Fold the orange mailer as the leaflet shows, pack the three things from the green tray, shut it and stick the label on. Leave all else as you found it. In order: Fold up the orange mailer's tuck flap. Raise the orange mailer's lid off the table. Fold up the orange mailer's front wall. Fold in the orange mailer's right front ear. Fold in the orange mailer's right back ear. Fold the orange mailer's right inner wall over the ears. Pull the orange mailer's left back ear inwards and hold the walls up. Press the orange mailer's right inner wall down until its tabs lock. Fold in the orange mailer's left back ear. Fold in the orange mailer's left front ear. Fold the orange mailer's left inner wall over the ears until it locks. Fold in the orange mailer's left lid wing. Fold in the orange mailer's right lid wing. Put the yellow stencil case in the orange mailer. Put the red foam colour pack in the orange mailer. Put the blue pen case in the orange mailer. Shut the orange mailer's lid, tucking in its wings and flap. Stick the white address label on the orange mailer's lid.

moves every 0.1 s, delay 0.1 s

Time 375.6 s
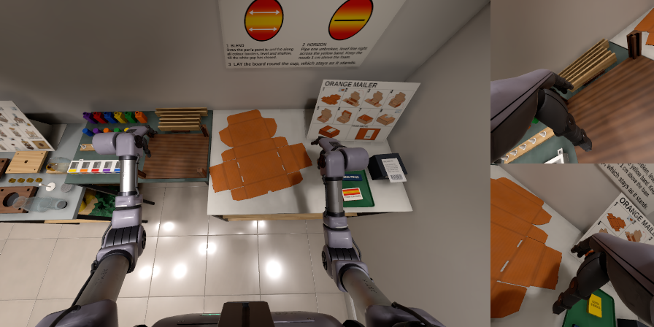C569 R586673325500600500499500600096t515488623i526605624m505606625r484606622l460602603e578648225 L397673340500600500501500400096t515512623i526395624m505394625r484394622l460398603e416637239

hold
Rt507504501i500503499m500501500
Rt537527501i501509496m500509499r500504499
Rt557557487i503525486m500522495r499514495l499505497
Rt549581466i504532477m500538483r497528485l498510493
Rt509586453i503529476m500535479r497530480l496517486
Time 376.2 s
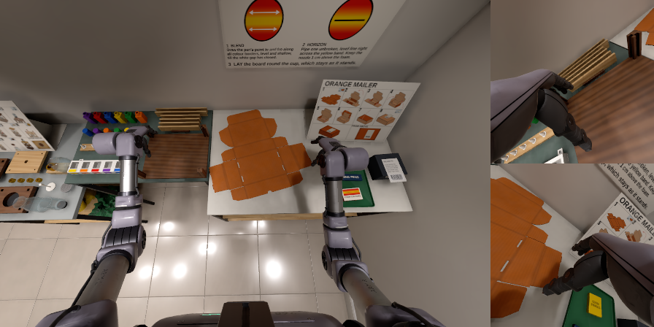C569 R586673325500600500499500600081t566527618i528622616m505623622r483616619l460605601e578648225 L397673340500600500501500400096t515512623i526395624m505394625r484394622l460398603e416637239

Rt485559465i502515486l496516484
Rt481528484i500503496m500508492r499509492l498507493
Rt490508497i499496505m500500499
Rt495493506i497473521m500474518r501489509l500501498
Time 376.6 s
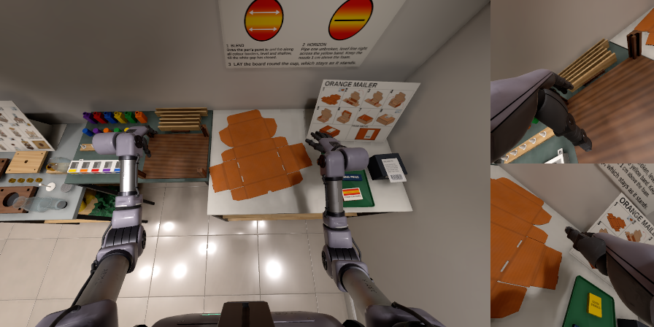C569 R586673325500600500499500600032t562600576i530641600m505652603r480642600l456619589e578648225 L397673340500600500501500400096t515512623i526395624m505394625r484394622l460398603e416637239

Rt490479512i494441528m500427519r505450521l505477513
Rt480465511i492421519m500401484r508410498l513437508
Rt469457501i494436504m500425454r507416459l516423476
Rt473466494m500468458r503453450l510449458
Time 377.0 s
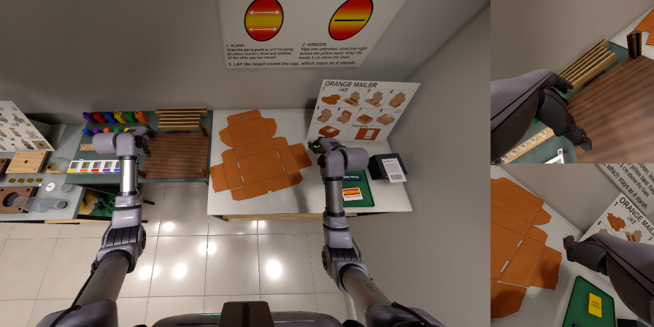C569 R586673325500600500499500600000t551581587i524584629m505576620r486586620l463589605e578648225 L397673340500600500501500400096t515512623i526395624m505394625r484394622l460398603e416637239

Rt482478493l503483467
Rt492492496i500497499m500499493
Rt496498497i500498500r500500495l500500495
Rt497498498l500500496 Lm500502500
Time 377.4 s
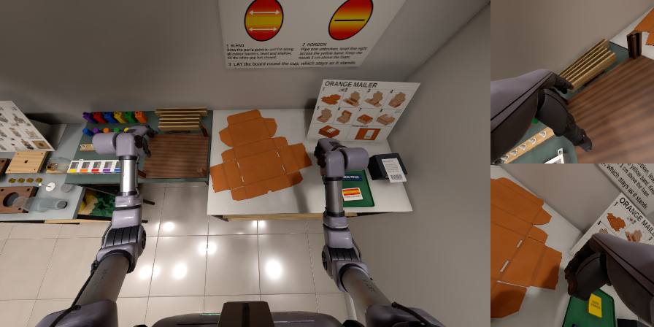C569 R586672325500600500499500600000t524546582i521549625m505544577r489540570l473537563e578648225 L397673340500600500501500400096t515512623i526395624m505394625r484394622l460398603e416637239

Rt499499499 Lm500519499r501511501l500502501
Rt499499499i500499500 Lm500544485r504542494l505524507
Rt499500499 Li500501500m500554462r505563467l511553495
Lm500540457r503549448l512560467
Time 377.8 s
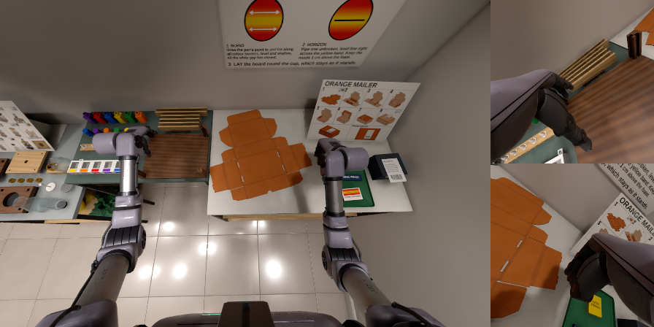C569 R586673325500600500499500600000t522544581i520547624m505544574r489540566l473537559e578648225 L397673340500600500501500400091t515512623i526395624m505417622r486411622l462405607e416637239

Lm500517470r501521458l507537454
Lm500504488r500503480l501509467
Lm500501494r500501493l499498485
Li500501501m500500495r500500495l500499494
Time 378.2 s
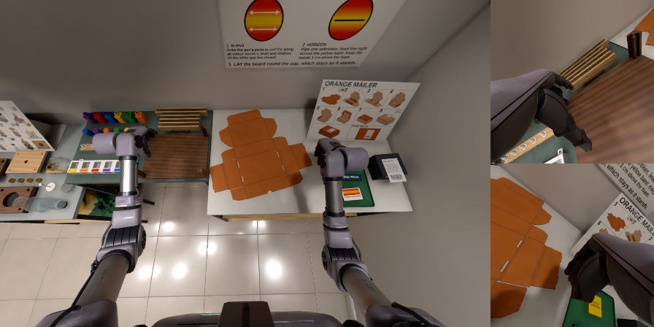C569 R586673325500600500499500600000t521544580i520547624m505544574r489540566l473537559e578648225 L397673340500600500501500400071t515512623i526396624m505457578r489460570l473463564e416637239

R493498496501495501500 L507498496500501499500t500497501i499508501
R482494491503488502500 L519495489499504498500t500493501i499511501
R474492487504483503500 L527494483498505498500t500490501i499512500
R473491486504482504500 L528493482498505498500t500489500i499510495
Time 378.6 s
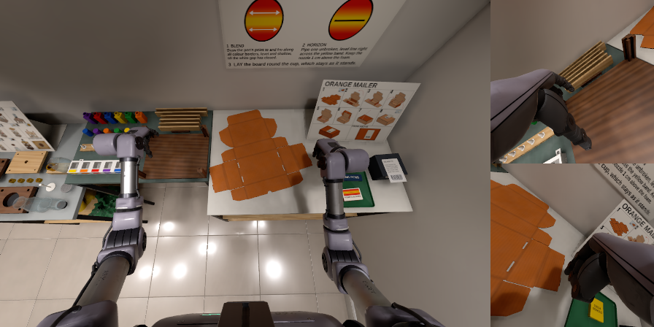C569 R581671323498600503487497599000t521544580i520547624m505544574r489540566l473537559e578649221 L402671337501600499498499400061t515507624i525405626m505457574r489460566l473463560e418640235

R473491487504482504500 L528492484498505497500t500490498i499510491
R473491486504481504500 L528492484498506497500t500490493i499510487
R472491486504481505500 L528493483498506497500t500490489i500504493
R473491487503482505500 L528493483498505497500t500490486i500504493
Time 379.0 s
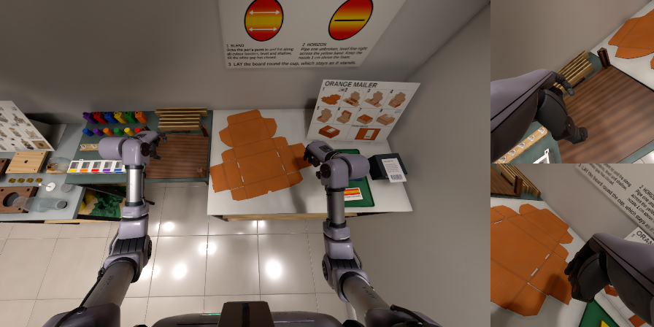C569 R570667318493599507464490593000t521544580i520547624m505544574r489540566l473537559e578650217 L413668331504600497491497400042t515494622i524419616m505457574r489460566l473463560e420642232

R473491487503482504500 L528493484498505498500t500495500i500504499r500500499l500500499
R472491487504481504500 L529492484498506498500t500488501i499513494m500500497r500500498l500500498
R473491487504481504500 L528492483497506497500t500499497i500500499m500500501r500499500l500500499
R472491487504481505500 L529492483497505497500t501493492i500504497m500500499r500500499
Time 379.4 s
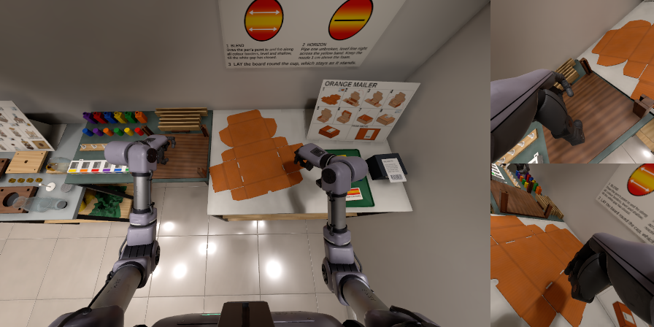C569 R557663312484598510439482577000t521544580i520547624m505544574r489540566l473537559e577650215 L427665322507600494482495402023t515481615i523429609m505456572r489460565l473463559e428646227

R472491487504481505500 L529492484498505497500t500505496i501493501m500500502r500500501l500500501
R473491487504482504500 L528493484498506497500t500504499
R472491487504481504500 L528493483498506497500t500505500m500500501
R472491488503481504500 L527492484498505498500
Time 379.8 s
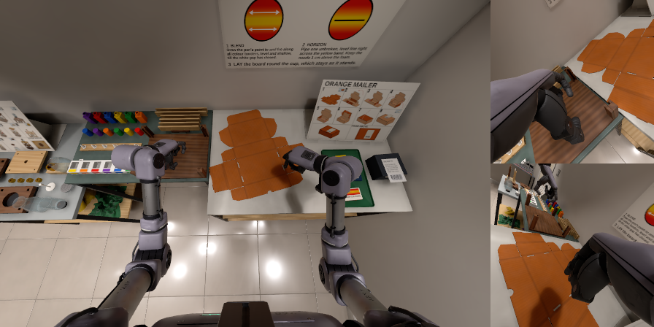C569 R546659307477597511423475559000t521544580i520547624m505544574r489540566l473537559e574650216 L438662316510599490475493404028t516483609i524424609m505457574r489460566l473463559e435648226

R473490488503481504500 L529492484498505498500
R473490488504482504500 L529493483498505497500
R472491487504482504500 L528493483497506497500
R471491487504481505500 L528492483497506497500
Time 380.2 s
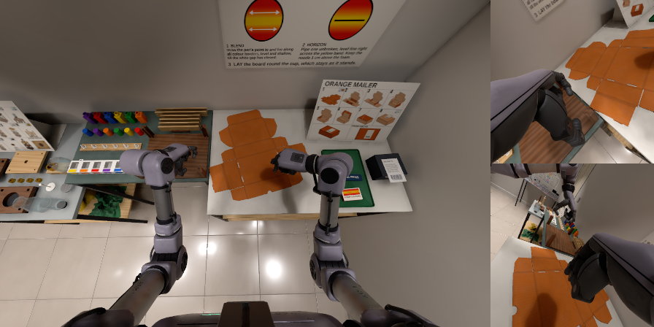C569 R532655301468594509411467531000t521544580i520547624m505544574r489540566l473537559e564651219 L452658307513598487466492406030t516485609i524422609m505457574r489460566l473463559e451650224

R480493492503486503500 L521494489498504498500
R492497496 L510498495
R498500499499499501500
hold
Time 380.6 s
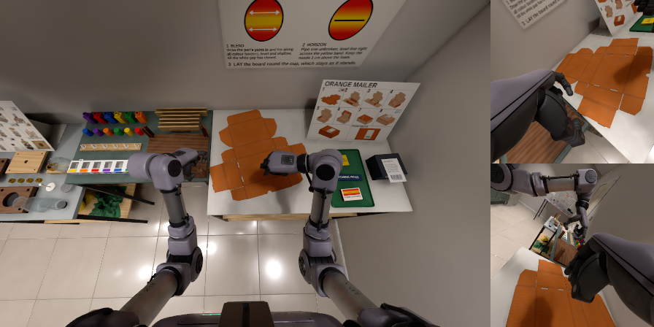C569 R525653298464593507408463515000t521544580i520547624m505544574r489540566l473537559e560651221 L459656303514598484462490408030t516485609i524422609m505457574r489460566l473463559e458649224

hold
hold
B501499500
B507495501
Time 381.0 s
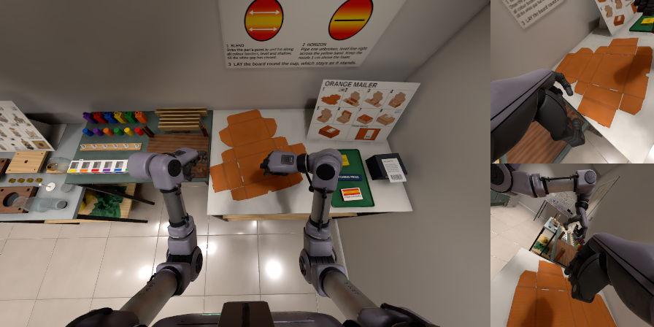C569 R525653298463593506409462515000t521544580i520547624m505544574r489540566l473537559e560651222 L459656303514598484462490408030t516485609i524422609m505457574r489460566l473463559e458649224

B519488503
L501499502 B531479504
B541472505
B546469506
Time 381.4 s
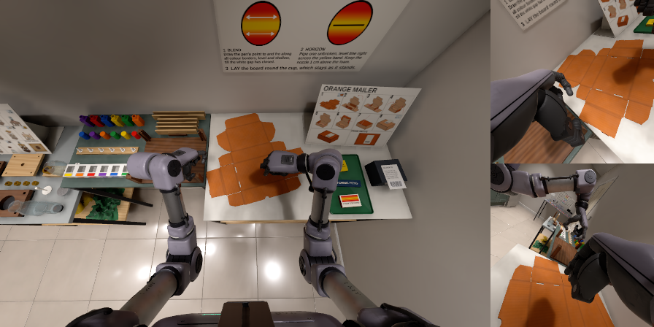C569 R523655305463593506409462515000t521544580i520547624m505544574r489540566l473537559e559653229 L457659310514598484462490408030t516485609i524422609m505457574r489460566l473463559e456652231

B548468507
B548468507
B542472505
B532478504
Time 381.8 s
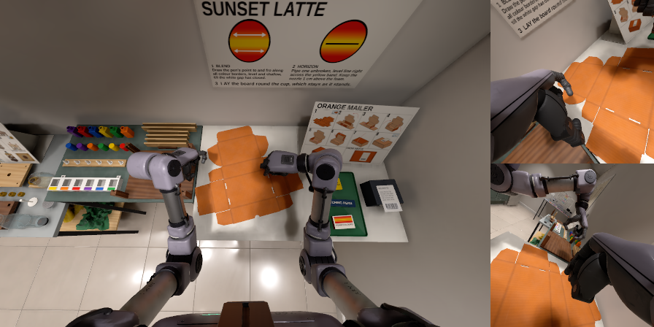C569 R523653304463593506409462515000t521544580i520547624m505544574r489540566l473537559e556652225 L457657309514598484462491408030t516485609i524422609m505457574r489460566l473463559e454650227

B521486503
B510494502
hold
hold
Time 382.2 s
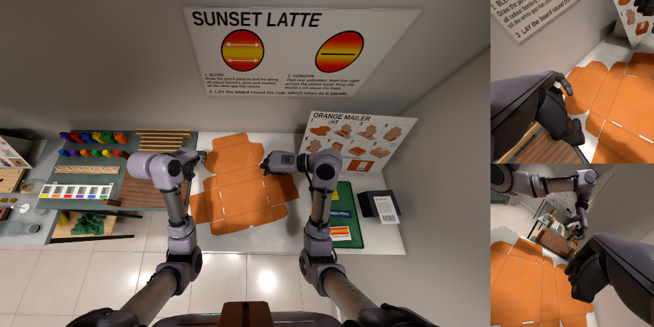C568 R522649300463593506409462515000t521544580i520547624m505544574r489540566l473537559e558647224 L456653305514598484462490408030t516485609i524422609m505457574r489460566l473463559e455646226

hold
hold
hold
hold
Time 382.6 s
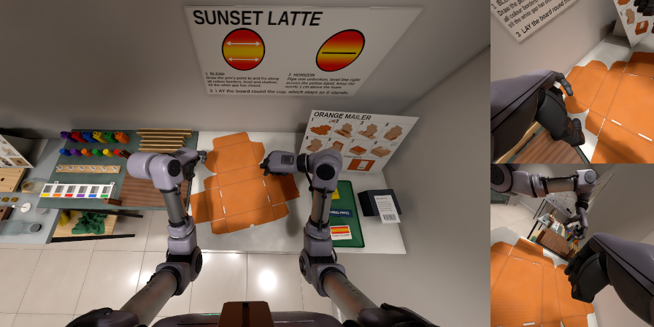C568 R522649300463593506409462515000t521544580i520547624m505544574r489540566l473537559e558647224 L456653305514598484462490408030t516485609i524422609m505457574r489460566l473463559e455646226

hold
R500505500e500505500 L500505500e500505500
R500513500e500513500 L500513500e500513500
R500519500e500519500 L500519500e500519500
R500521500e500521500 L500521500e500521500
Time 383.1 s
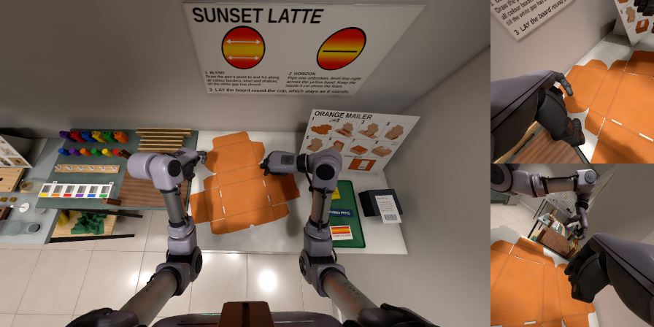C568 R522652300463593506409462515000t521544580i520547624m505544574r489540566l473537559e558651224 L456655305514598484462490408030t516485609i524422609m505457574r489460566l473463559e455649226

R500519500e500521500 L500520500e500521501
R500513500e500515500 L500514500e500515501
R500505500
hold
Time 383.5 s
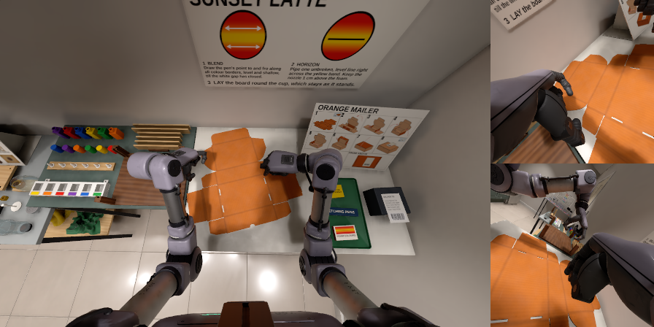C569 R521653300463593506409462515000t521544580i520547624m505544574r489540566l473537559e558651225 L455657305514598484462490408030t516485609i524422609m505457574r489460566l473463559e455650226

hold
hold
hold
R503512516499505500500 L500509519498497503500
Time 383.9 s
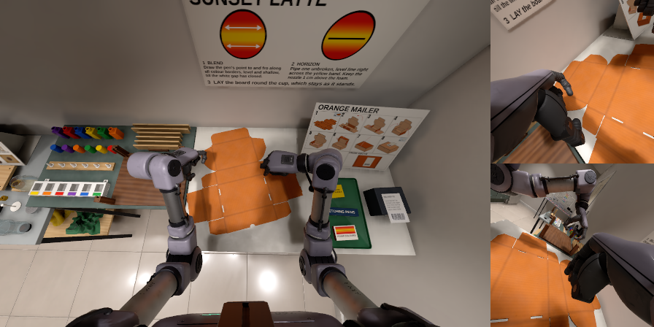C569 R521653300463593506409462515000t521544580i520547624m505544574r489540566l473537559e558650224 L455656305514598484462490408030t516485609i524422609m505457574r489460566l473463559e455649226

R507525531497509499500 L500518539496493507500
R509529540496511498500 L502521550496492509500
R508529539497511498500 L501521548497493509500
R507530536497511499500 L499524544497493508500
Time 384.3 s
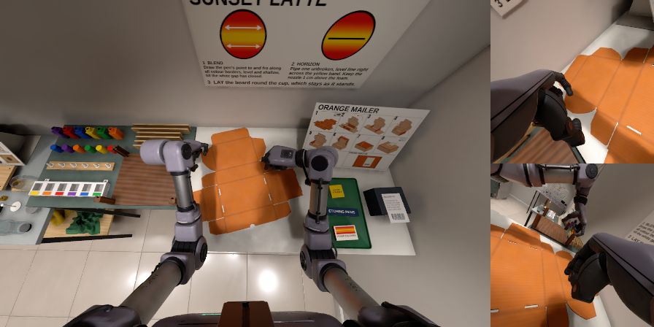C569 R524662313465593506411465528000t521544580i520547624m505544574r489540566l473537559e558649231 L455663321507598479472482406030t516485609i524422609m505457574r489460566l473463559e460644239

R508530537497512499500 L497526544497493508500
R509529537498511498500 L494529540498495506500
R508532535498511498500 L490534535500497504500
R505537529498509498500 L489541525501498502500
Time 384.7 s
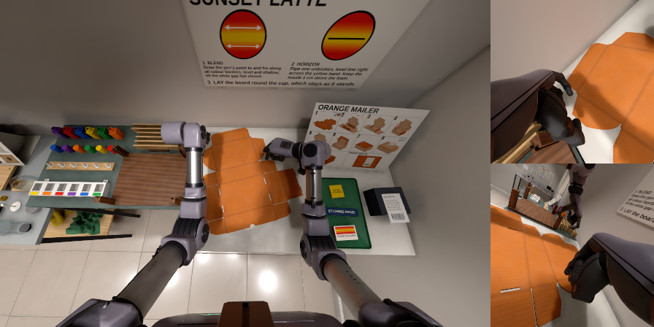C569 R528676329467594506416468543000t521544580i520547624m505544574r489540566l473537559e558646240 L453676339500597474482475405030t516485609i524422609m505457574r489460566l473463559e458638252

R504538520499506499500 L492544515
R503531510500504499500 L496536506
R502524502 L499526499
R502513494 L501513493
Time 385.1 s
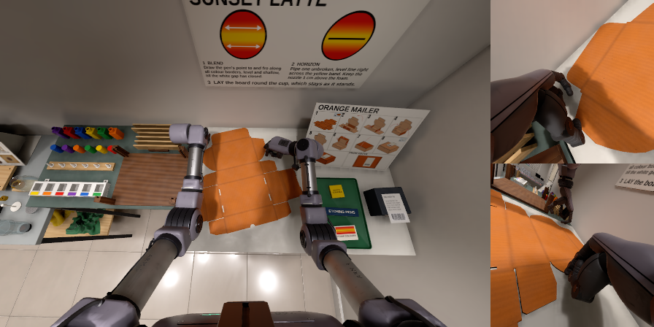C569 R529689336469595506419470550000t521544580i520547624m505544574r489540566l473537559e558644244 L450690344499597475483475405030t516485609i524422609m505457574r489460566l473463559e455636254

R503504488 L503504489
R508502479500503500500 L509502488500503500500
R512502472500506500500 L515502489499506500500
R514502469500508500500 L518502490500507498500i500500501
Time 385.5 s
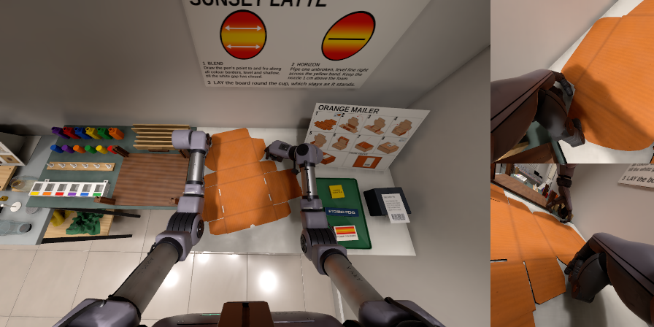C569 R530691332469595508420469552000t521544580i520548625m505544574r489540566l473537559e559647238 L452693341499597476482476405030t516485609i524422609m505457574r489460566l473463559e457639250

R514502468499508500500i500498499 L518502490500507496500
R513502468499508500500 L517502489500506494500
R513502469500508499500i500497499 L517503489500505491500
R513503467500507500500i500496499 L518503488500504489500
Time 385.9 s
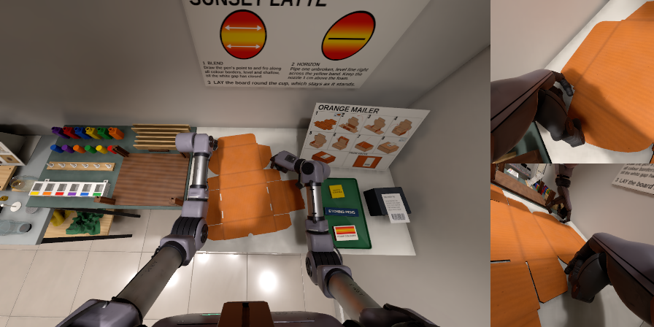C569 R536691320470595512427469561000t521544580i520548625m505544574r489540566l473537559e563651221 L459693338501597477471478407030t516485609i524423609m505457574r489460566l473463559e460640247

R511502469499507500500i500497499 L516503489499504490500
R508501480 L511501493499502493500
R503498494 L504498499
R500491503500500500500 L500490504i500498501
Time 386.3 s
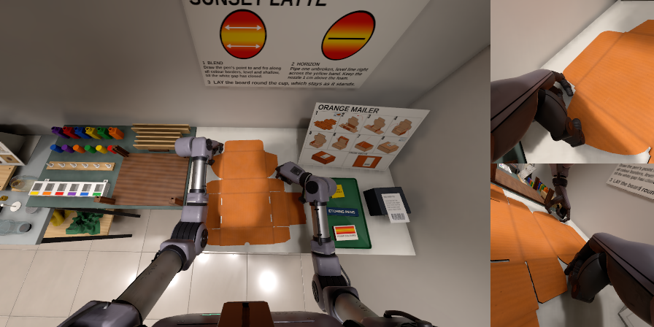C569 R541691308472595514433470568000t521544580i520546624m505544574r489540566l473537559e566652207 L466694333514596476464482408030t516485609i524423610m505457574r489460566l473463559e459642244

R497484506500499500500 L500484507
R486486507501492500500i500501501 L504486511i500500499
R474492508503485501500 L508491514
R467496509504481501500i500502501 L509494516
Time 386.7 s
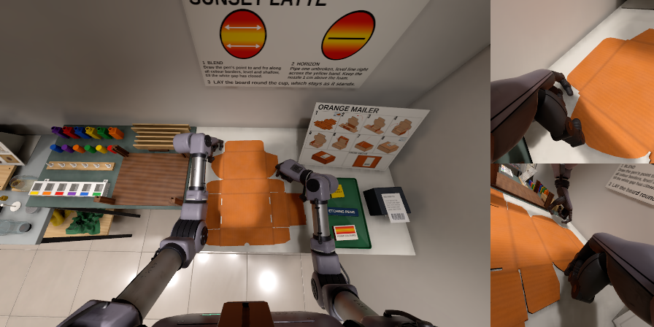C569 R537686311470595513428469562000t521544580i520545624m505544574r489540566l473537559e563652213 L467689337514596476464482408030t516485609i524422610m505457574r489460566l473463559e460639249

R466497508503481501500 L509495516
R467497508503481501500 L509496515
R468497508503481501500 L509496515
R467497508503480501500 L510495515
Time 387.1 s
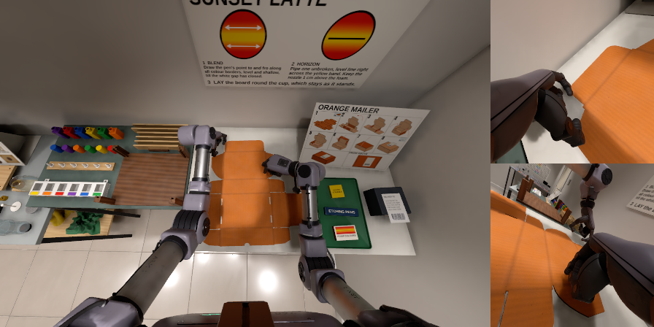C569 R524685314467594510415466541000t521544580i520547625m505544574r489540566l473537559e555651222 L471687343514596476464482408030t516485609i524422609m505457574r489460566l473463559e461636253

R467499508503481501500 L510495515
R470506508503483501500 L510497515
R475513506503486501500 L509498515
R486515503501492500500 L509501514
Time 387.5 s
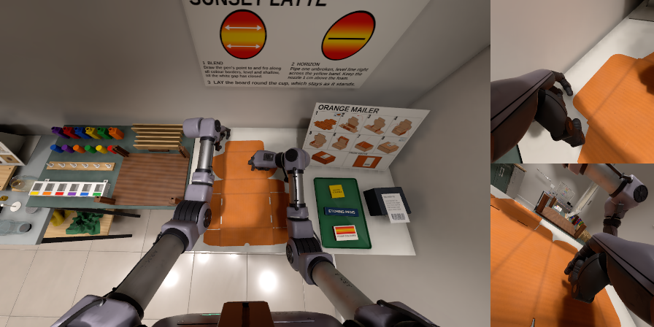C569 R510686317463593504408463514000t521544580i520547625m505544574r489540566l473537559e546647235 L475685350514596475464482408030t516485609i524422609m505457574r489460566l473463559e463631260

R496513501500497500500 L508506513
R501511500 L505512507
R501508500 L502515502
L500511500
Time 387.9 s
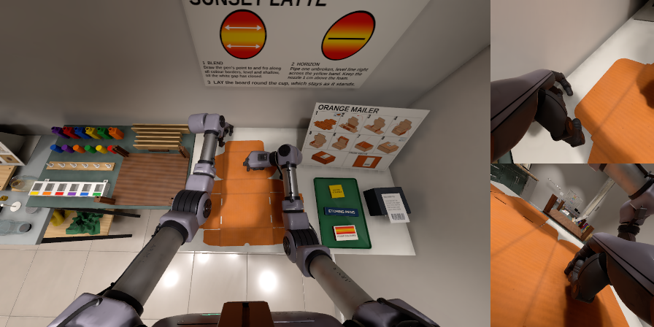C569 R506691318462593502408462506000t521544580i520548625m505544574r489540566l473537559e545645239 L478687355514596476464482408030t516485609i524422609m505457574r489460566l473463559e463625266

hold
Ri500499500
hold
R500507499
hold
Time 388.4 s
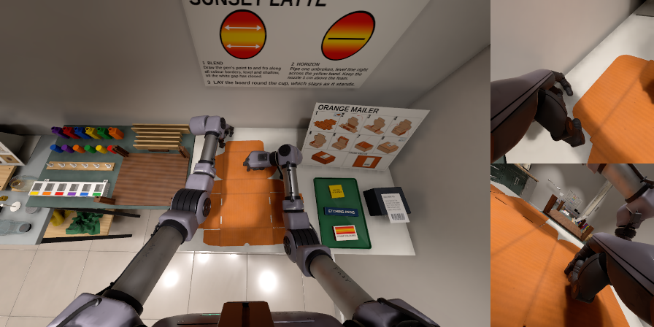C569 R506691318462592502408462506000t521544580i520547625m505543574r489540566l473537559e545645239 L478690355514596476464482408030t516485609i524422609m505457574r489460566l473463559e463625266

R500510499 L500500499
R501514499 L499501499500499500500
R501516499 L499506499
Ri500501500 L499514497
L499515495
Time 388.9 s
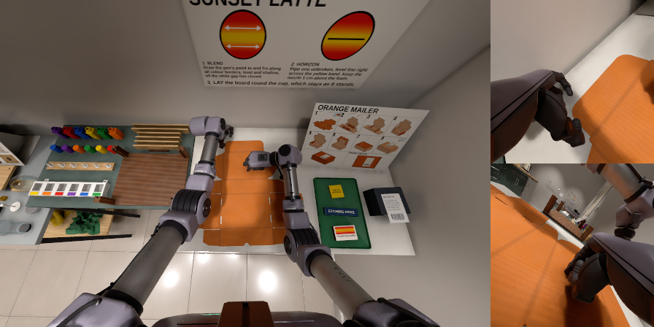C569 R506691318461592502408461506000t521544580i520548625m505544574r489540566l473537559e545645240 L478691355514596476465482408030t516485609i524422609m505457574r489460566l473463559e463625266

L498507495
Ri500501501 L499503493
L499503491i500500502
L499503491
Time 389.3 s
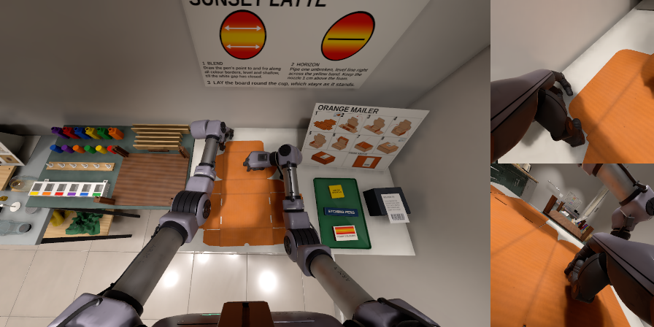C569 R506691318461592501408461506000t521544580i520548625m505544574r489540566l473537559e546645240 L478694353514596477465483408030t516485609i524423608m505457574r489460566l473463559e463627264

Ri500498499 L499503491
Ri500498499 L499503491
Ri500499500 L499504490i500500502
Ri500497499 L500504490
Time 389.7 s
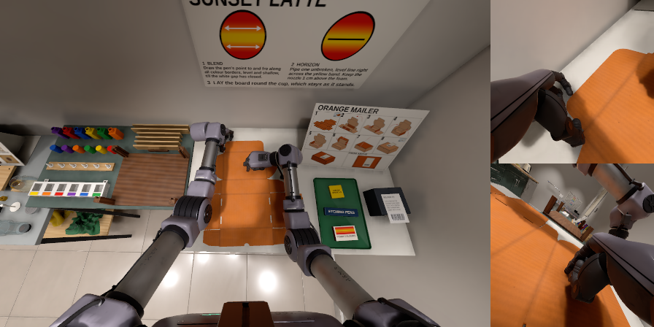C569 R506691318461592501408461505000t521544580i521549625m505544574r489540566l473537559e546645240 L478694351515596477465484408031t516485609i524420610m505457574r489460566l473463559e463630261

Ri500499500
Ri500497499 Li500505501
hold
Li500507500
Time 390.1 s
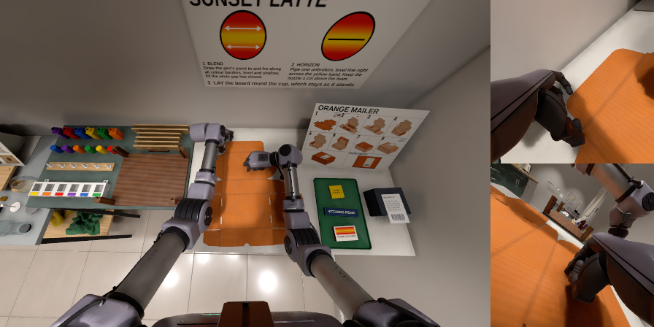C569 R506691318461592501408461506000t521544580i520548625m505544574r489540566l473537559e546645240 L478694351515596478466484407032t516485609i524418610m505457574r489460566l473463559e464630260

R500516500 L501506494 B499500500
R500516503 L501506497i499508499 B496500500
R500516507 L501506501i499509499 B492500500
R500516508 L501506503 B489500500
R500516508 L501505503i499509499 B489500500
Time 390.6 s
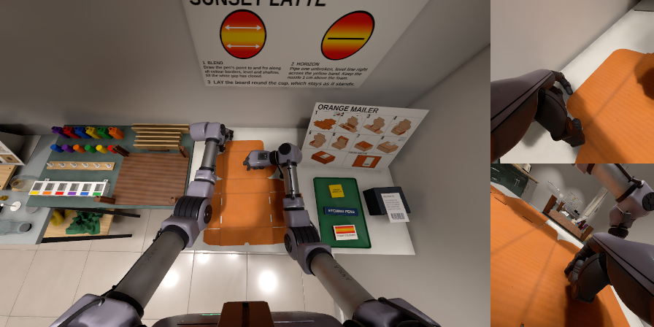C568 R506694322461592501408461505000t521544580i520548625m505544574r489540566l473537559e546647244 L478697355515596478466484407032t516485609i524420610m505457574r489460566l473463559e463630265

R500516507 L501506502 B490500500
R500516504 L501506500i499510499 B492500500
R500516501 Li499510499 B495500500
Li499511499
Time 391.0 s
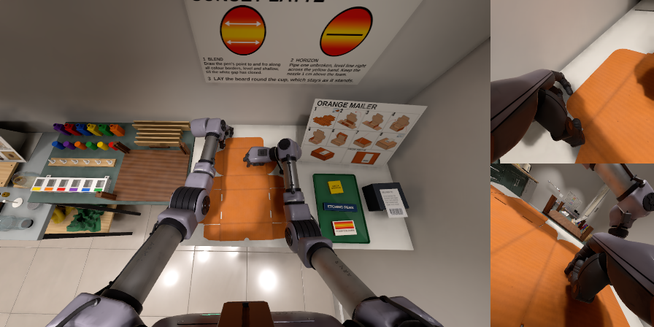C569 R504690324461592502408461506000t521544580i520548625m505544574r489540566l473537559e544641245 L476692357514596477466484408032t516485609i524419610m505457574r489460566l473463559e460622267

L501506491i499512498
hold
Li499513497
hold
Li499514497
hold
Li499515496
hold
Ri500497499
R500518496 L501507490i499516496
R500521495501502497500 L501508488i499516495
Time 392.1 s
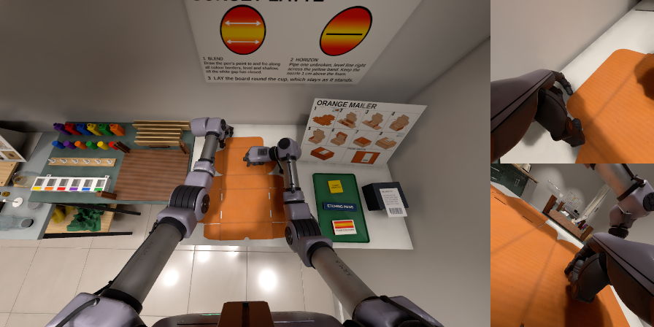C568 R504690325461592502408461506000t521544580i520548625m505544574r489540566l473537559e544641246 L476692358514596478466484407031t516485609i524420610m505457574r489460566l473463559e460621268

R500524495 L501509486497502501500
R500527494501502496500 L501511484i499516495
R500528494i500497498 L501511483497503500500i499517495
R499502495499500501500 L499502496500500500500i499518495
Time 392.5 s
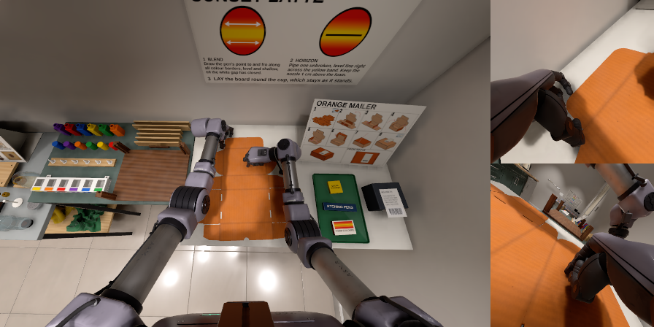C568 R504690324462592502408462506000t521544580i520548625m505544574r489540566l473537559e543641245 L476693357514596478466483408032t516485609i524419610m505457574r489460566l473463559e460622267

Ri500496498
Li499508498
Ri500501501 L500498501i501491503
Ri500503502 Li501487504
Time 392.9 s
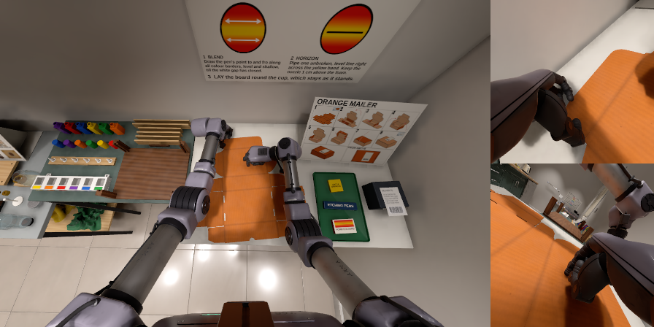C569 R504689324460592501408461506000t521544580i520545623m505543574r489540566l473537559e544641246 L476692357514596478466483407024t516485609i523434606m505457574r489460566l473463559e460622268

Li501489503
Ri500501500 L500501498499501500500
Ri500501500 L501500497498502500500i500498501
Ri500500501 L501500497
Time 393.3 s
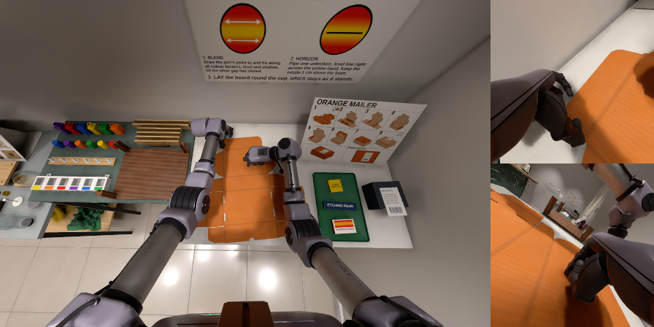C569 R503689324461592501408461506000t521544580i520545623m505543574r489540566l473537559e544641246 L476692356513596476465482408030t516485609i524423609m505457574r489460566l473463559e460622268

L501499498i500499501
Ri500500501 L500498499i500499500
Ri500502501 L500497500
Ri500503501 L499496500
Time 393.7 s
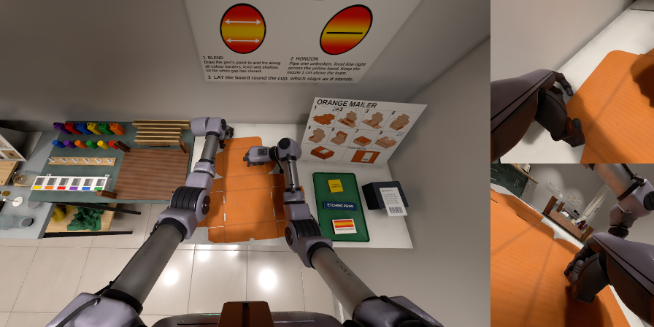C569 R503689324461592501408461506000t521544580i520545623m505543574r489540566l473537559e544641246 L476691356513596476464482408030t516485609i524422610m505457574r489460566l473463559e460622268

Ri500504501 L500495499
L500495497
L499494497
Ri501507503 L499492497
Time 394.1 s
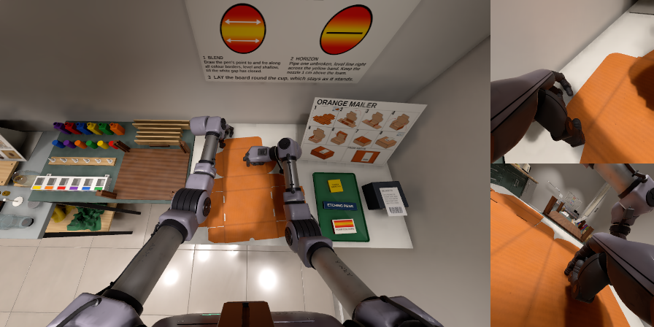C569 R504689324461592501408461506000t521544580i520546623m505543574r489540566l473537559e544641246 L476689355513596476464482408030t516485609i524422610m505457574r489460566l473463559e461623267

L500490497
Ri500506502 L500490495
Ri500501500 L500489493
Ri500500499 L500490491
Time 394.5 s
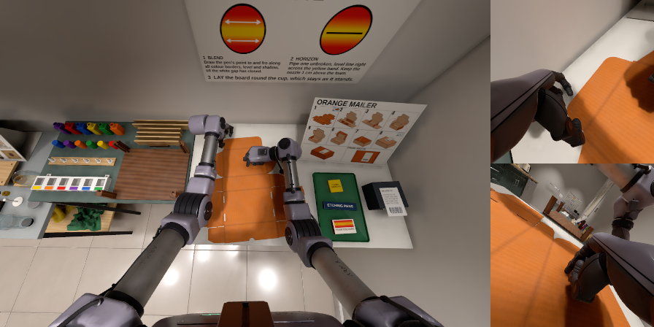C569 R504689324461592501408461506000t521544580i521550625m505543574r489540566l473537559e544641246 L476684353513596476465482408030t516485609i524422610m505457574r489460566l473463559e462626263

Ri500503501 L500492490
Ri500498499 L500494489
L500496488
Ri500497499 L500498492
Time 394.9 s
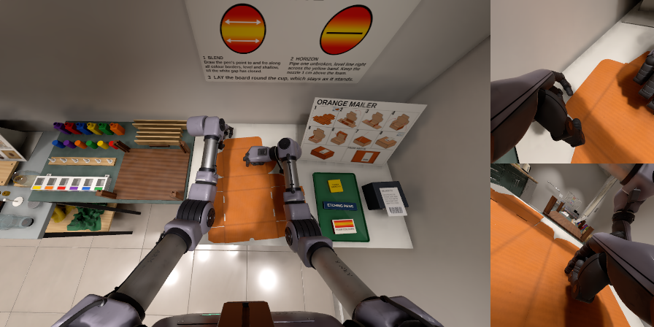C569 R504689324461592501408461506000t521544580i521550625m505543574r489540566l473537559e544641246 L476681349513596476465482408030t516485609i524422610m505457574r489460566l473463559e463629260

R500503499i500496499
Ri500495498 L500500500
Ri500494498
Ri500497499
